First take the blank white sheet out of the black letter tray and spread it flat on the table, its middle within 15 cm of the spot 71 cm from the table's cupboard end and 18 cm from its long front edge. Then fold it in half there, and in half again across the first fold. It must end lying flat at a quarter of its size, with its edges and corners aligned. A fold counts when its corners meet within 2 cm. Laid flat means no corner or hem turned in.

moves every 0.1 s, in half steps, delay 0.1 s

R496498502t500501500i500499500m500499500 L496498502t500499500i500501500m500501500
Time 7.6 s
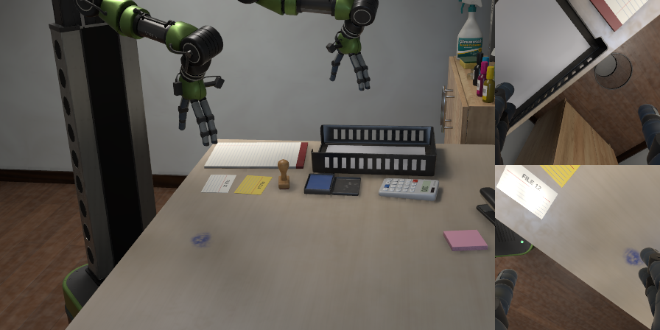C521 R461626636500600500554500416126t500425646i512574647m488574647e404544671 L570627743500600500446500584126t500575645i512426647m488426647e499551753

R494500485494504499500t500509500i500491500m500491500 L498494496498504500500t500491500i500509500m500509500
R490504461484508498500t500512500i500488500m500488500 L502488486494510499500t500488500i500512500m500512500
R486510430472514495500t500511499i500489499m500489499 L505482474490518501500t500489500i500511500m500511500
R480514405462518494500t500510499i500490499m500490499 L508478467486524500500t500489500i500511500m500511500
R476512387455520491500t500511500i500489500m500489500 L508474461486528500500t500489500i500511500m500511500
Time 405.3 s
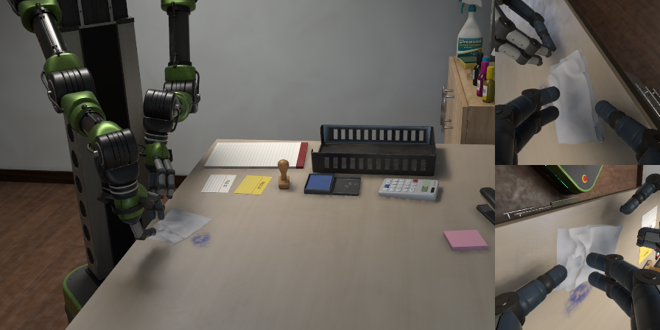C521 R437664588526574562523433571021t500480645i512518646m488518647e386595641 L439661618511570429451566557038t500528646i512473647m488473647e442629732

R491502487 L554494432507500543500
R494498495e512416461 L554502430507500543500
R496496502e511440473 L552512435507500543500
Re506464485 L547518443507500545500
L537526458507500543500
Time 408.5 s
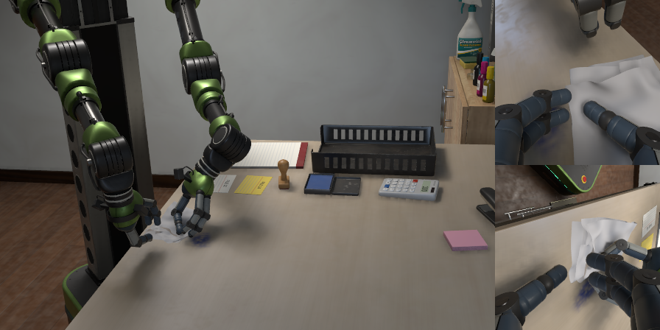C521 R435665584527573563523432569021t500480645i512518646m488518647e389577632 L453674597470571436427526563018t500517643i512483645m488482645e461606702

Lt500507502m500497501
L498502504500500500500t500507501
Lt500508502
Lt500508502
Lt500508502
Lt500508502
L497500506t500508502
L497496506t500508502
L497488506t500508502
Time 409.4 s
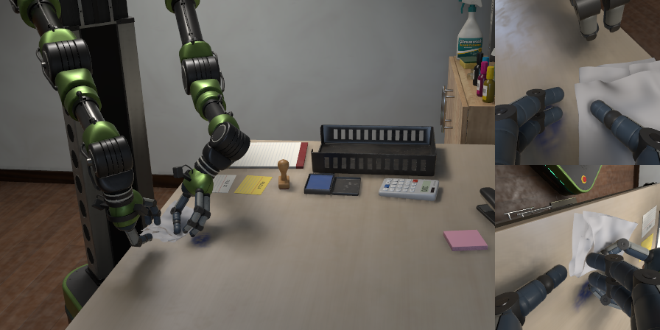C521 R435665584527573563523432569021t500480645i512518646m488518647e389577632 L453673597470570436428527564029t500523645i512478647m488477647e461606703

L497478506
L495468506
L491462507t500498499
L487466511t500495499
L480472514t500494499
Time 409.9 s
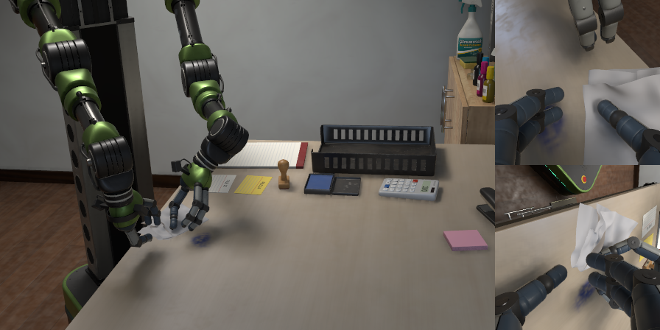C521 R435665584527573563523432569021t500480645i512518646m488518647e389577632 L452669598470571436428527564036t500530647i512477647m488477647e460609705

L483480512t500496499
L487488511
hold
hold
hold
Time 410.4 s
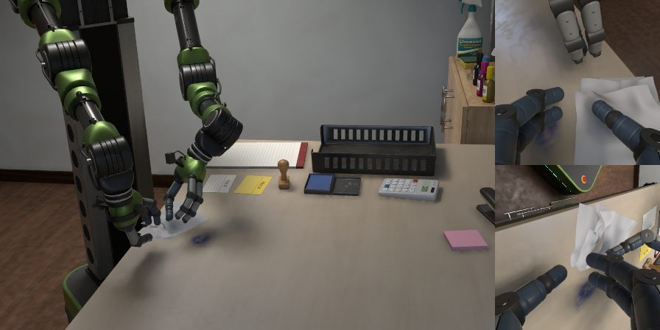C521 R435665584527573563523432569021t500480645i512518646m488518647e389577632 L449665600470571436428527564030t500524645i512477647m488477647e458612708

R489498505 L504496500491508493500
R480500502e488526503 L506492499482516484500
R474500499e483528504 L508488497472526477500
R472500499e482528502 L508486497467532472500
R472500499e484516500 L508484497465536468500
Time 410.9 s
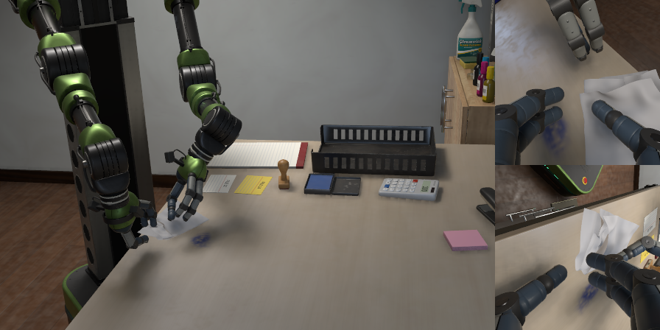C521 R432666583527573563523432569021t500480645i512518646m488518647e387580633 L450664599470566432438541567030t500524645i512477647m488477647e458613709

R474502499e486512498 L508484499466538466500
R482500502e490506499 L504486500468540466500
R489498505 L502486502470542466500
L500486502472542467500
L498486504472542467500
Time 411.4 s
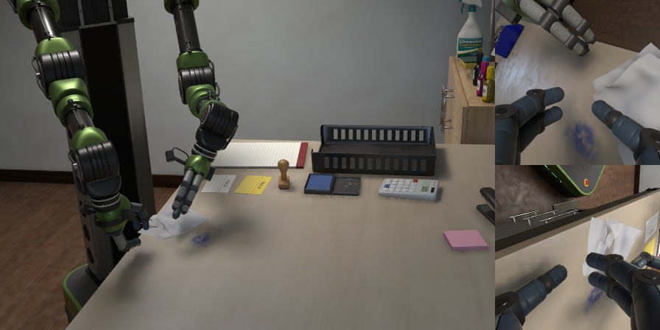C521 R429667581527573563523432569021t500480645i512518646m488518647e385583633 L451661598464557426472569567030t500524645i512477647m488477647e457616712

L495488506474542467500
L493490505474544467500
L493494507476544465500
L493494507478544465500
L491496509480546466500
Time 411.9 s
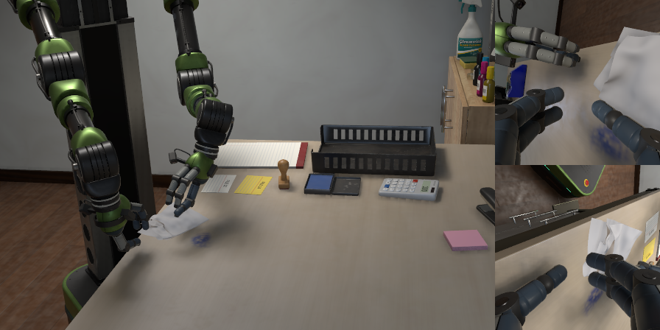C521 R429667582527573563523432569021t500480645i512518646m488518647e384584633 L450659599454553429512583555030t500524645i512477647m488477647e455617713

L491496507482546466500
L491498507482546464500
R497496506 L491500507484546464500
L491502507486546464500
L491504507486546464500
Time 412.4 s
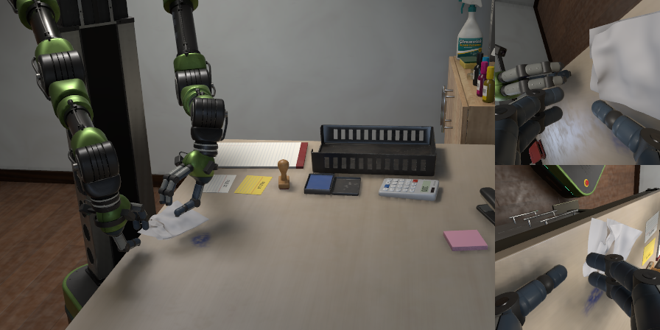C521 R429667582527573563523432569021t500480645i512518646m488518647e384584633 L448659600445558440549581533030t500524645i512477647m488477647e454617713

L491504505488546462500
L491506505488546462500
L494506503490548461500
L496508502492548461500
L498506500494546461500
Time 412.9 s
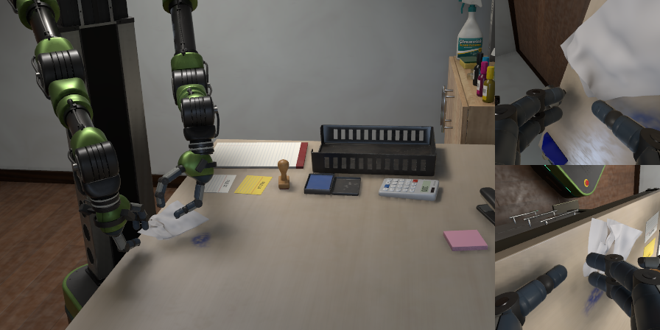C521 R428667581527573563523432569021t500480645i512518646m488518647e385583633 L446661601444569454576564504030t500524645i512477647m488477647e451616712

L498506500494546461500
L500504498496546461500
L500504496497546459500
L503502494498544460500
L505502492499544458500
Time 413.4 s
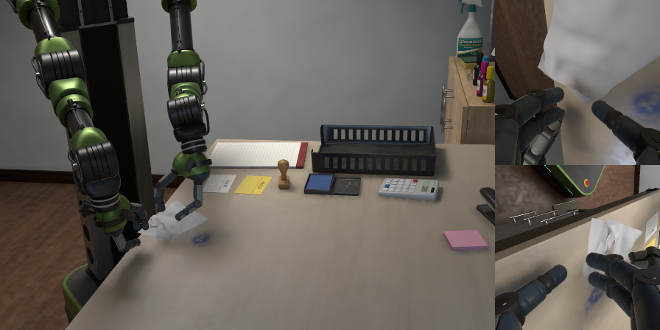C521 R429667581527573563523432569021t500480645i512518646m488518647e385583633 L446663600454584471588539473030t500524645i512477647m488477647e449614708

L507500491501544458500
L507500489501544458500
L510496485501542458500
L512494485503542456500
L512490483503542456500
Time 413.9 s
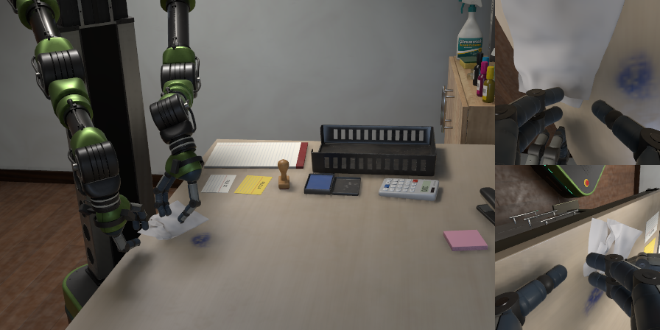C521 R428667581527573563523432569021t500480645i512518646m488518647e385583633 L448663598474595484583513445030t500524645i512477647m488477647e445610704

L514488481505540456500
L511490477505540456500
L507492475504536460500
L497508472501528470500
L489520473498520482500
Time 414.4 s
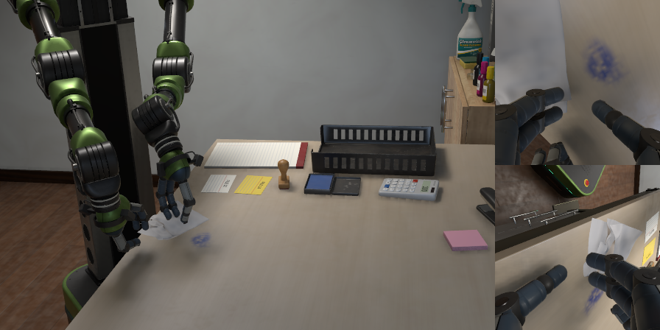C521 R428667581527573563523432569021t500480645i512518646m488518647e385583633 L451662592502600491564492423030t500524645i512477647m488477647e441604698

L488518481497512492500
hold
L498500500
hold
hold
hold
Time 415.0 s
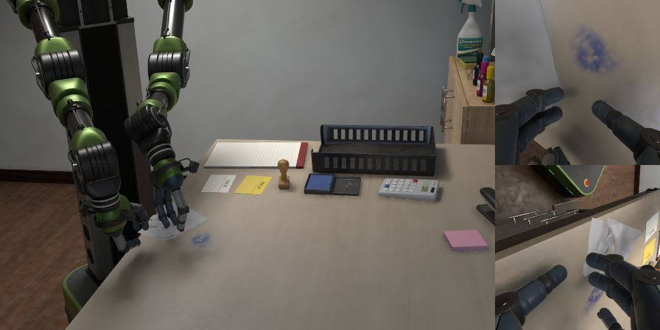C521 R429667581527573563523432569021t500480645i512518646m488518647e385583633 L450665589507599490558488419030t500524645i512477647m488477647e439600695

hold
hold
L502498504
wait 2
L500508504
L495520506
L495530506
L496534504
L498530502
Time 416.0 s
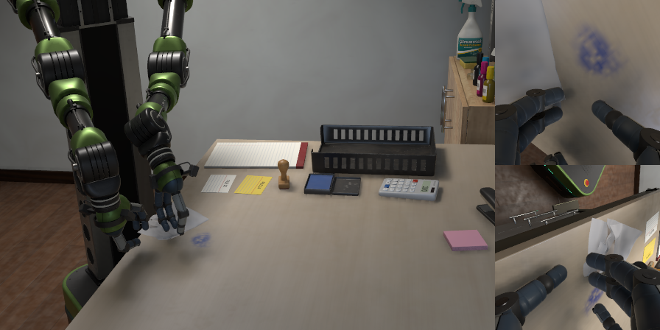C521 R429667581527573563523432569021t500480645i512518646m488518647e385583633 L449668589507599490558488419030t500524645i512477647m488477647e439599694

L498524504
hold
hold
L502500504
hold
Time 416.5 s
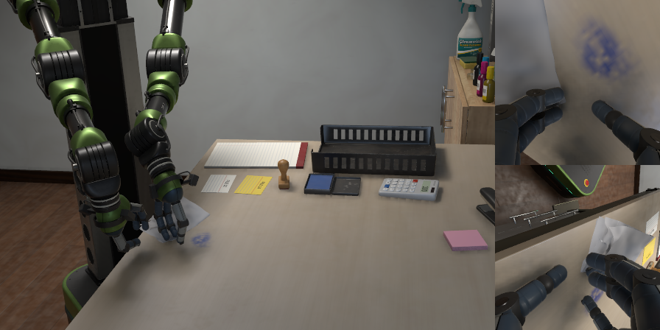C521 R429667581527573563523432569021t500480645i512518646m488518647e385583633 L449673589507599490558488419030t500524645i512477647m488477647e439597693

L502498504
hold
hold
L502500504
L502506504
L502510504
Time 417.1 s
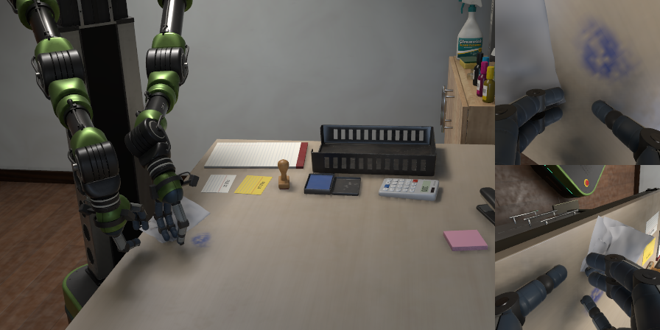C521 R428667581527573563523432569021t500480645i512518646m488518647e385583633 L449674589507599490558488419030t500524645i512477647m488477647e439596692

L502514504
L502514504
hold
Li500498501m500498501
R500498504 L503514508
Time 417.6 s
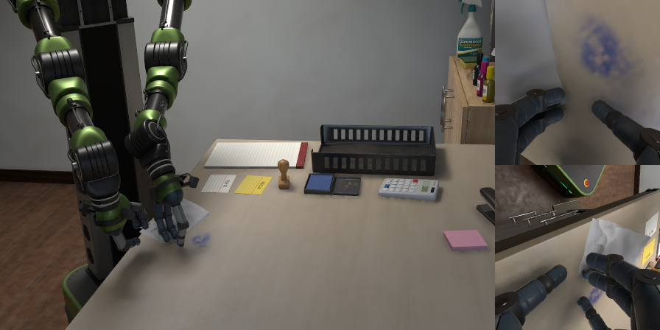C521 R428667582527573563523432569021t500480645i512518646m488518647e385583633 L449674588507599490558488419028t500524645i512479646m488479646e439592690

Li500497502
Li500497502m500497502
hold
Li500496502
hold
Li500496503m500497502
L502498504500500500500m500496502
L501498506i500496503
